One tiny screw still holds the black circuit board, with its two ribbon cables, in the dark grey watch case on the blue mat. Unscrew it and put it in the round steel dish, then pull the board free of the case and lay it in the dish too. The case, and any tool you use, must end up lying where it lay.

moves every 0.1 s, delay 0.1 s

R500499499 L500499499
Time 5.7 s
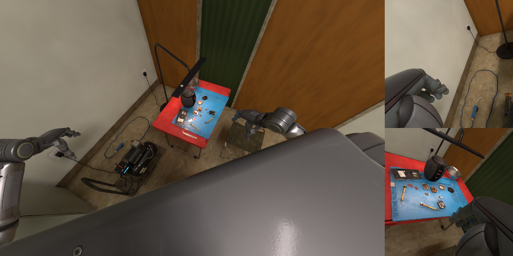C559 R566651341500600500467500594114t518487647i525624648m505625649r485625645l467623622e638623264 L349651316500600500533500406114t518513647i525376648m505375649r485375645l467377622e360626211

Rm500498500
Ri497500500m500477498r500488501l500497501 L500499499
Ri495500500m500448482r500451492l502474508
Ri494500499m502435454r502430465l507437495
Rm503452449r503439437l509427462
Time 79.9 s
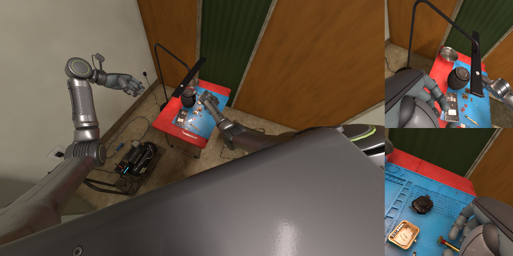C559 R532702422492599508570500571007t520538628i521574629m507552588r488548579l474546571e551637319 L436616371574560469492462408011t521465628i521424630m508449588r488452578l474454571e399618290

R500499499t501508496i501491496
Rt501507497m500500496r500500496l501501497
Rm500500496r500500497l501501497
Rt500504500i500496500m500500496r500500497
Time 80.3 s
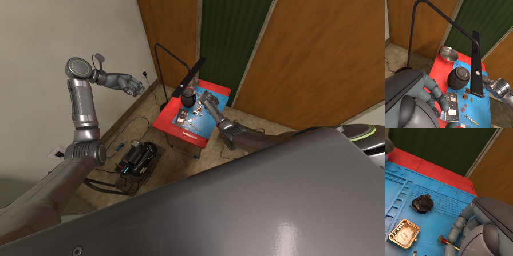C559 R532702422492599507570500571000t521546624i522567626m507552583r488548574l475547567e551637319 L436616371574560469492462408011t521465628i521424630m508449588r488452578l474454571e399618289

Rm500500496r500500497l500500497
Rt500504500i501494499m500500496r500501497l500500497
Rt500502501i500498500r500501497
Rt500502500i500497499m500500497r500501497l500501497
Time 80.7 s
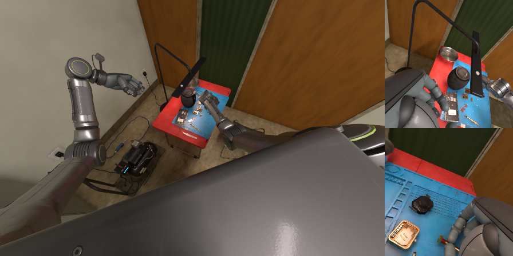C559 R532702422492599508570500571000t521546626i522566628m507552579r488548571l475548564e551637319 L436616371574560469492462408011t521465628i521424630m508449588r488452578l474454571e399618289

Rt500504499i501496498m500501497r500501497
R500501500i501495498
Rt500506498i501494498m500502499r499501498l500501499
Rr499502499
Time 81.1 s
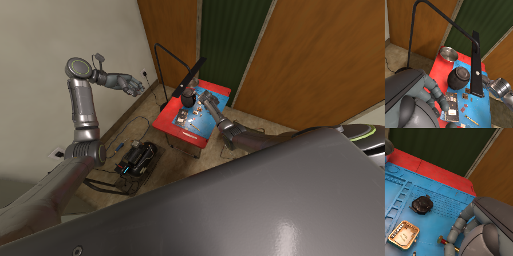C559 R532702422492599508570500571000t521546626i522566628m508553575r489549567l474549561e551637319 L436616371574560469492462408011t521465628i521424630m508449588r488452578l474454571e399618290

R500501499
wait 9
R500484498 L501501498500498499500
R500467497500499501500 L503504497499495497500
R497449491499499506500 L504507495499492495500
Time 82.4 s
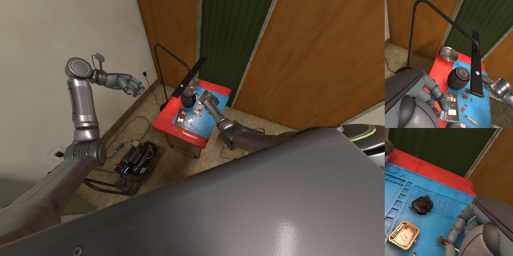C559 R532700422492599507570500571000t521546627i522566629m508554575r488551567l474550561e551638318 L436616371575559470493462408011t521465628i521424630m508449588r488452578l474454571e399619289

R494439483499498511500 L506508493498490494500
R491436475498497516500 L506510492498488493500
R490435470497496519500 L506510492498488493500
R488435467497495521500t501506497i501493496 L506510491498487492500
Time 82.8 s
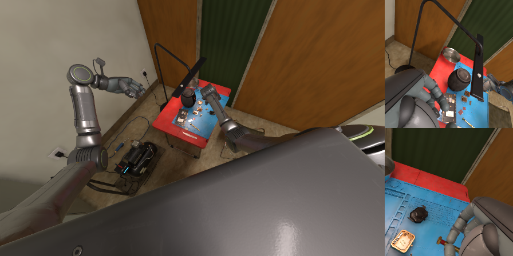C559 R531685418484598507569506572000t521546627i522566629m508554575r488551567l474550560e556640316 L438618369580555476499461408011t521465628i521424630m508449588r488452578l474454571e401623285

R488434466496495522500 L506509491498487492500
R487434465496495523500 L506508490498487491500
R488435465496495523500 L505507490498488491500
R487436465496495523500 L504506490498488491500
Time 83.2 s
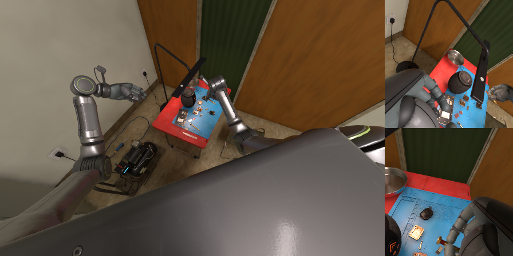C559 R525663407459591503561525575000t521546627i522565629m508554575r488551567l474550560e569640314 L440622367588546488509458410011t521465628i521424630m508449588r488452578l474454571e403632276

R487435466496495523500 L504505490498488491500
R487435466496495523500 L503504489498488491500
R487436465496495523500 L503504488498488490500
R487436465496495523500 L503503488498488490500
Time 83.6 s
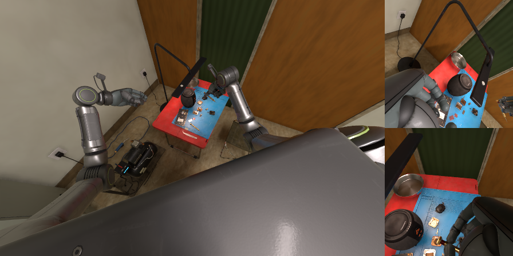C559 R520643397439579498550540576000t521546627i522565629m508554575r488551567l474550560e581636317 L442623365593538498517455412011t521465628i521424630m508449588r488452578l474454571e406637269

R486437465496495523500 L503502488498488490500
R482439466496494524500 L502501487498488490500
R475444467496494524500 L501500487498489490500
R461459471496493524500 L501500487499489490500
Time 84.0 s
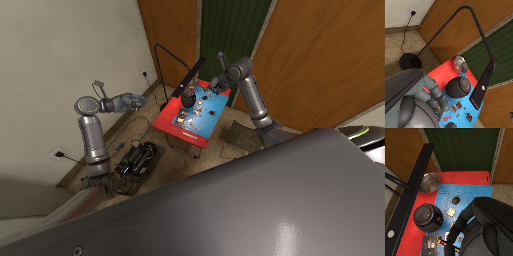C559 R515624387422562493535553577000t521546627i522565629m508554575r488551567l474550560e592630320 L443623362596528510523451416011t521465628i521424630m508449588r488452578l474454571e409642261

R447476475495491522500 L500499486499489489500
R436491480495491520500 L500499486499489489500
R430498482496490519500t501505498 L499498485499489489500
R428500483497491518500i501494497 L499497485499489489500
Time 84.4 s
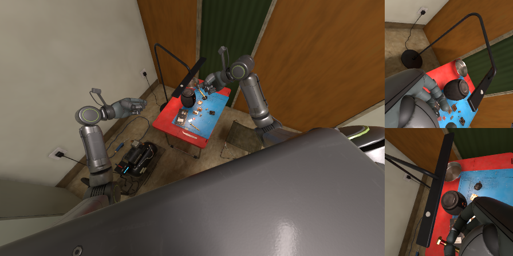C559 R499616379411543483516562576000t521546627i522565629m508554575r488551567l474550560e582635319 L442623359596517521527447420011t521465628i521424630m508449588r488452578l474454571e412646253

R428499482497492517500 L499496484498490489500
R428497480498492516500t501506497i501493496 L499495484499490489500
R429495478498492516500 L498495484499490489500
R430492476498492515500 L498495484499490489500
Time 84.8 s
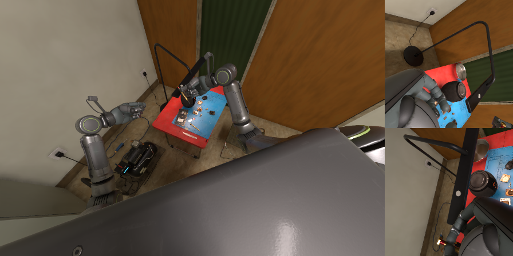C559 R476615373407526474497566575000t521546627i522565629m508554575r488551567l474550560e560642313 L442621355595507532530443424011t521465628i521424630m508449588r488452578l474454571e416650245

R431489475498493515500 L497494485499491489500
R435487474498494514500 L498494486500492490500
R439487475498494513500 L498495488500493492500
R449487478498495511500 L499495490500494493500
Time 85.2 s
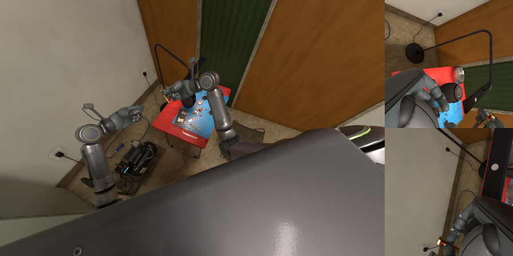C559 R455611366407510466481566573000t521546627i522565629m508554575r488551567l474550560e540644305 L441620351591497541530439427011t521465628i521424630m508449588r488452578l474454571e419652238

R460489482498496509500 L499496491500496495500
R474492488 L500497494500497496500
Rt501504499i501495497
Rt501502500i501497498
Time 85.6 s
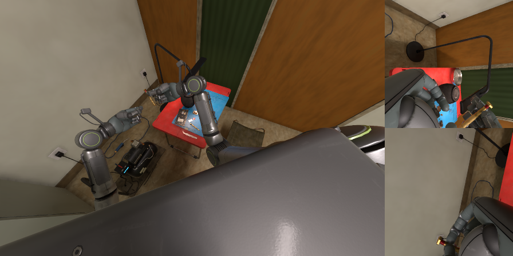C559 R443608360408501462472565571000t521546627i522565629m508554575r488551567l474550560e530643300 L441618349589492545530437429011t521465628i521424630m508449588r488452578l474454571e421653235

Rm500499501r500500501l500500501
Rt501502499m500499502
Rl501499502
hold
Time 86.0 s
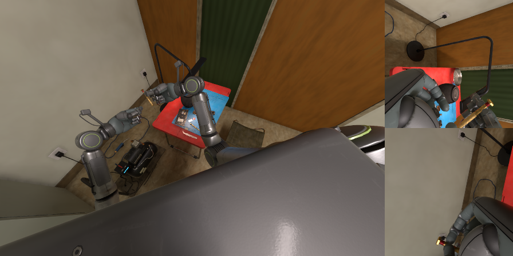C559 R442608360408501462471565570000t521546628i523565629m508553576r488551568l474550561e529643300 L441618349589491546530436429011t521465628i521424630m508449588r488452578l474454571e421653235

hold
R501500499
R502500499
Rm500500501r500499501
hold
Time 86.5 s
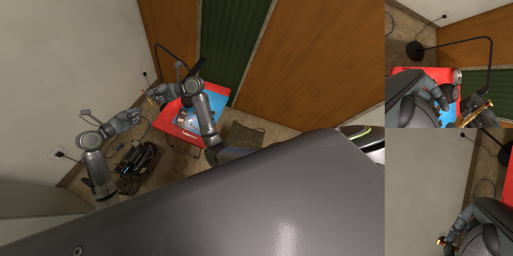C559 R443608360408501462471565570000t521546627i523565629m508553577r488550568l474549562e530643300 L441618349589491546530436429011t521465628i521424630m508449588r488452578l474454571e421653235

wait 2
L506499503501501499500
L512499506502502497500
L519499510503503495500
L523500512503504494500
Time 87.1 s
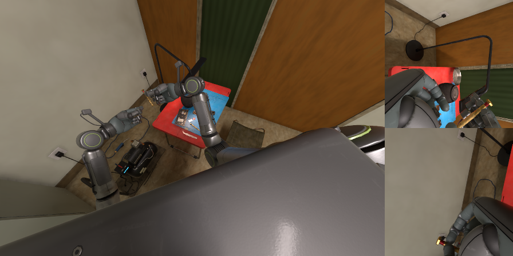C559 R443608360408501462471565570000t521546627i523565629m508553577r488550569l474549563e530643300 L443618350589489544528437428011t521465628i521424630m508449588r488452578l474454571e424653236

L523499512
L522498511502502497500
L519497509
L516497507
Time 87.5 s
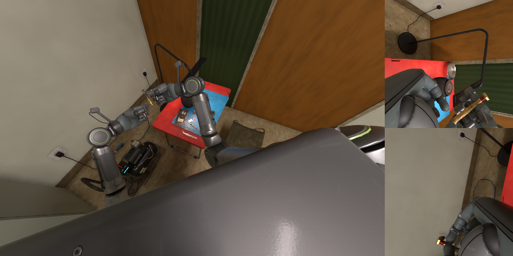C559 R443608360408501462471565570000t521546627i523565629m508553577r488550569l474549563e530643300 L450618353590484541523438425011t521465628i521424630m508449588r488452578l474454571e431653240

hold
hold
hold
hold
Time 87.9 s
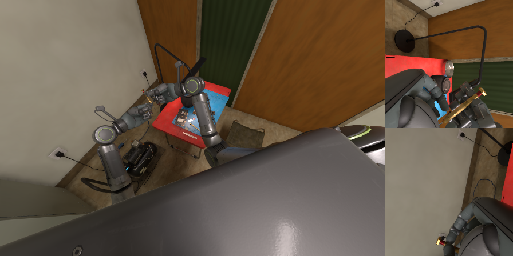C559 R443608360408501462471565570000t521546627i523565629m508553577r488550569l474549563e530643300 L453618355590483541523438425011t521465628i521424630m508449588r488452578l474454571e434653241

Lt500498500i500502500
Lt499495499i500505500
hold
Li501505500
Lt500498500i500505500
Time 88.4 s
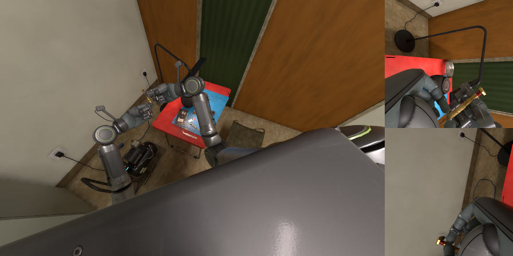C559 R443608360408501462471565570000t521546627i523565629m508553577r488550569l474549563e530643300 L453617355590483541523438425004t520460628i521429630m508449588r488452578l474454571e434653241

Li500505500
Lt500498500i500505500
Lt500497500i501505500
Lt500496500i501505500
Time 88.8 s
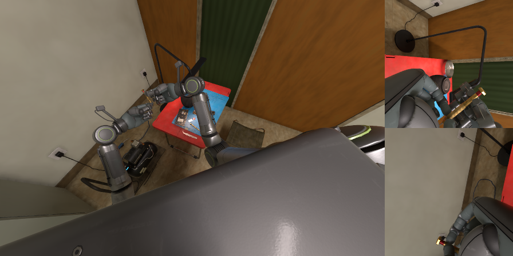C559 R443608360408501462471565570000t521546628i523565629m508553577r488550569l474549563e530643300 L453617355590483541523438425000t520458628i522434630m508449588r488452578l474454571e434653241

Lt501500500i500501499
Lt501498498i501503497m500500499r500500499l500500499
Lt501495497i501506496m500500496r500500496l501499497
Lt500492496i501507496
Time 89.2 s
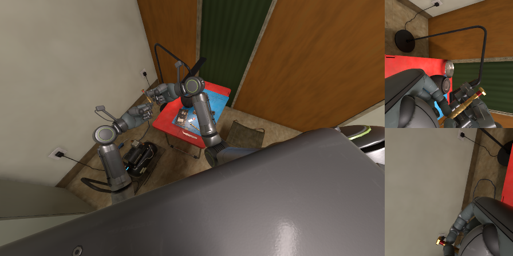C559 R443608360408501462471565570000t521546628i523565629m508553577r488550569l474549563e530643300 L453618355590483541523438425000t521458628i522435630m508449588r488452578l474454570e434653241

Lm500500496r500500496l501499497
Li501507497m500500496r500500497l501499497
Lt501493497m500500496r500500497
Lm500500496r500500497l500500497
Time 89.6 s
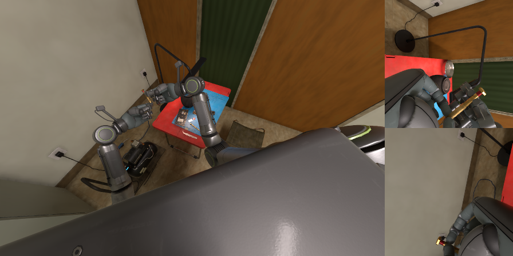C559 R443608360408501462471565570000t521546628i523565629m508553577r488550569l474549563e530643300 L453617355590483541523438425000t520457627i522436630m508448581r489452573l475452566e434653241

Lm500500496r500499497l500500497
hold
Lm500500497r499499497l500499497
hold
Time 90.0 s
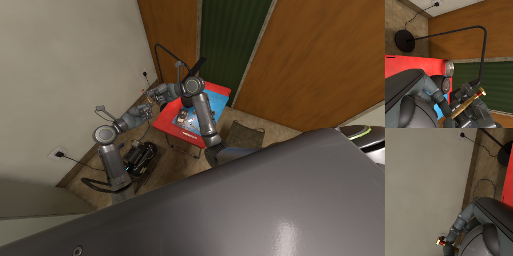C559 R443608360408501462471565570000t521546628i523565629m508553577r488550569l474549563e530643300 L453617355590483541523438425000t521457627i522436630m508448577r489451569l475452563e434653241

Lm500499498r499499498
Ll500499499
hold
Lm500499499r500498499
Ri500498499
Rt500501500i500499500
Rt500499500i500501500
hold
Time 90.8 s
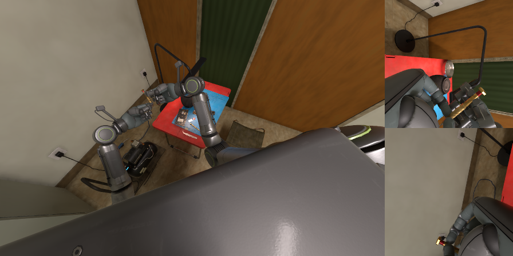C559 R443608360408501462471565570000t521546628i522565629m508553577r488550569l474549563e530643300 L453618355590483541523438425000t521457627i522436630m508447575r488449567l474450561e434653241

Rt500498500i500501500
Ri500502500
Rt500497500i500504500
Rt500493500i499507500m500499503r500500502l500499502
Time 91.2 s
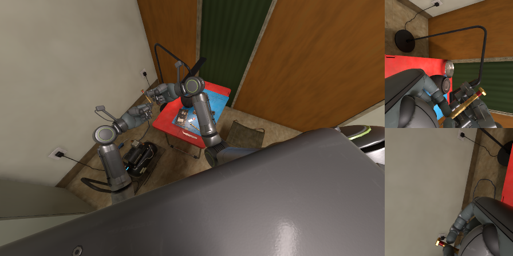C559 R443608360408501462471565570000t521544628i523567629m508553578r488550569l474549563e530643300 L453617355590483541523438425000t521457627i522436630m508447575r488449567l474450561e434653241

Ri499507500m500499506r500500504
Rm500500507r500500505l501497504
Rt499497500i499503500m500500507r500500504l501498504
Rm500500505
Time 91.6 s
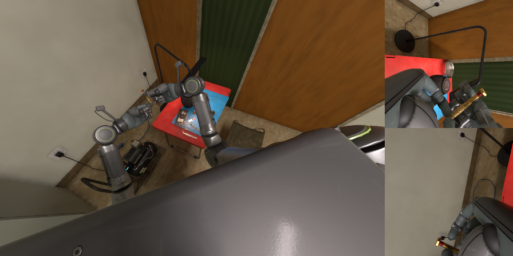C559 R443608360408501462471565570008t521537628i522575629m508552584r488550573l475546566e530643300 L453617355590483541523438425000t521457627i522436630m508447575r488449567l474450561e434653241

Rr500500502l500500502
Rr500500502l500500502
Rm500500501
Rr500499502l500500502
hold
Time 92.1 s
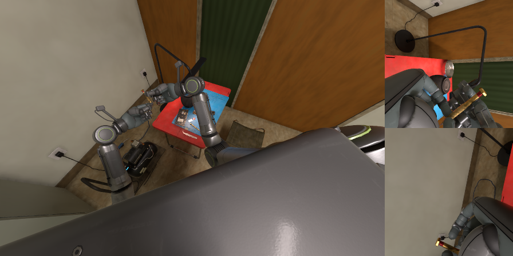C559 R443608360408501462471565570010t520536628i521576629m508552588r488548578l474546571e530643300 L453617355590483541523438425000t521457627i522436630m508447575r488449567l474450561e434653241

Rl500501501
Rr500499501
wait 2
R516499506
R532499512
R546499518
R549499519501499501500
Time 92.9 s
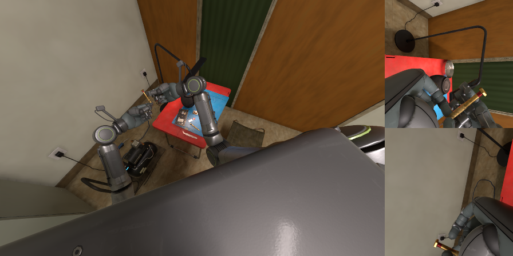C559 R448608362408501462471565571010t520536628i521576629m508552588r488548579l474547571e538644304 L453618355590483541523438425000t521457627i522436630m508447575r488449567l474450561e435653241

R537498514506497501500 L502501502500502503500
R523497508511495500500 L503503504501505506500
R510496502517492500500 L505505507501508510500
R504495500521491500500 L505507509502510512500
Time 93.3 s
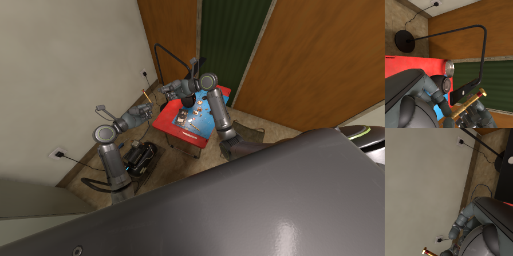C559 R458608366409503459469560574010t520536628i521576629m508552588r488548579l474547571e550643309 L453618356591486539523439424000t521457627i522436630m508447575r488449567l474450561e433652243

R502495499523490500500 L506507510502511514500
R502495499525490500500 L506507510502511515500
R503495499525490499500 L505507510502512515500
R503495499525490499500 L504506509502512515500
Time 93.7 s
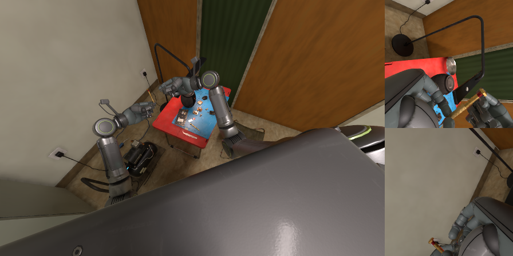C559 R460607366414514452461541582010t520536628i521576629m508552588r488548579l474547571e552642311 L455621358596499528522444421000t521457627i522436630m508447575r488449567l474450561e429650250

R503495499525490499500 L502506509502512514500
R503496500525490500500 L502505508502512514500
R503497501525490500500 L501505508502512514500
R503497501525490500500 L501504508503513514500
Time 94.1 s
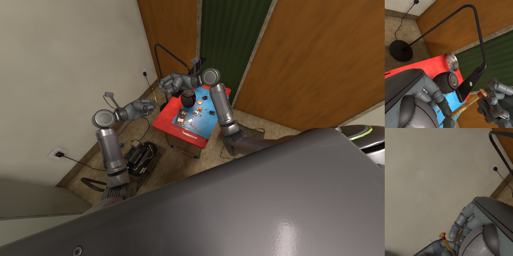C559 R461607366419529449452519586010t520536628i521576629m508552588r488548579l474547571e553641314 L456624361598513515520449417000t521457627i522436630m508447575r488449567l474450561e425646258

R503496502525490500500 L499504507503513514500
R504496502525491500500 L498503507503513514500
R504496503525491500500 L497502506503513514500
R504497503525491500500 L496501506503513514500
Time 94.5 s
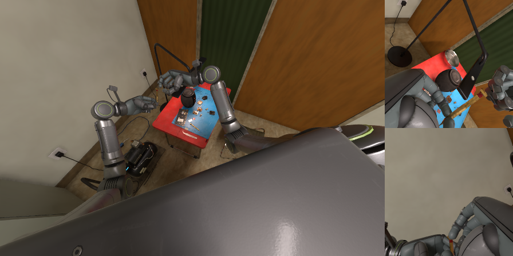C559 R462607366424541449444499583010t520536628i521576629m508552588r488548579l474547571e554639316 L456626362597526504516453413000t521457627i522436630m508447575r488449567l474450561e422644263

R504497504525491500500 L496500506503514513500
R504497505525492500500 L495499505502514513500
R504497505525492500500 L494499505502514513500
R504497506526492500500 L493498505502514513500
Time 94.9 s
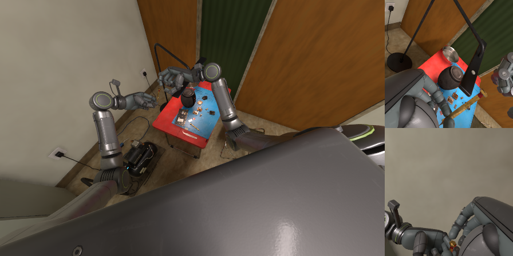C559 R464607368429555456436476573010t520536628i521576629m508552588r488548579l474547571e556638319 L455627364591541489508458410000t521457627i522436630m508447575r488449567l474450561e417638273

R504496506526492501500 L492497504503514512500
R503496507526492501500 L492496504503514511500
R502497506524493501500 L492495503502513510500
R500500505522493500500 L492494502502512509500
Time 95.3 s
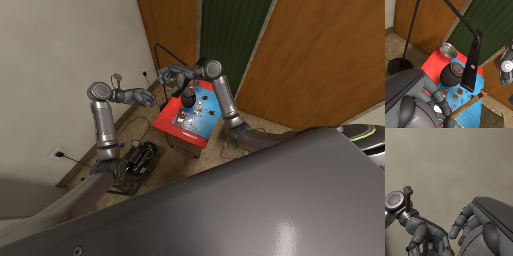C559 R465606371432566467430457558010t520536628i521576629m508552588r488548579l474547571e557636321 L452628365582552478500461408000t521457627i522436630m508447575r488449567l474450561e414632280

R494507501517495500500 L493495501501510508500
R488513498 L494496501501508506500
R488512496
R491508496502500500500
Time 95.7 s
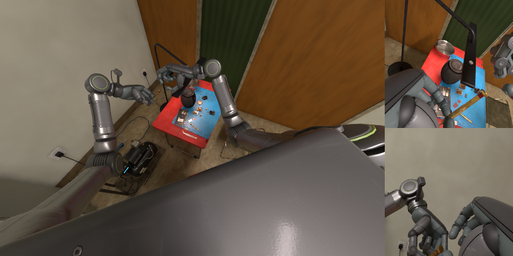C559 R463609372434571475428448545010t520536628i521576629m508552588r488548579l474547571e554637320 L449627365575559470493462408000t521457627i522436630m508447575r488449567l474450561e412628284

hold
hold
R500499499
hold
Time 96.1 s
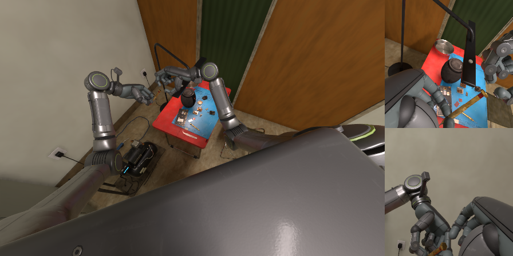C559 R462610372434571476428447545010t520536628i521576629m508552588r488548579l474547571e553638319 L449627365574559469492462408000t521457627i522436630m508447575r488449567l474450561e412628284

R499499499
R494502497500499498500
R487506495499498496500
R481512492499497496500
R479518491
